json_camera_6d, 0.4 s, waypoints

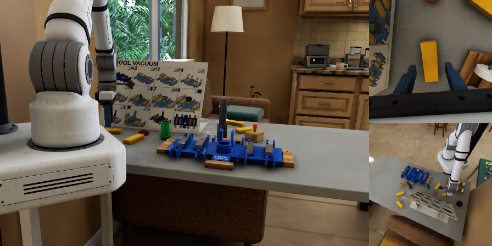R -285 -4 1239, -2 97 24, 9 24 -97, 52. Base. Camera 1169, 2 -97 -24
{"arm": {"position": [-0.285, -0.004, 1.239], "rotation": [0.996, -0.006, 0.093, 0.092, 0.243, -0.966], "gripper": 0.052}, "base": [0.000, 0.000, 0.000]}

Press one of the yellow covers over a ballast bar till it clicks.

{"arm": {"position": [-0.285, 0.001, 1.240], "rotation": [0.996, -0.003, 0.092, 0.090, 0.246, -0.965], "gripper": 0.052}, "base": [0.000, 0.000, 0.000]}
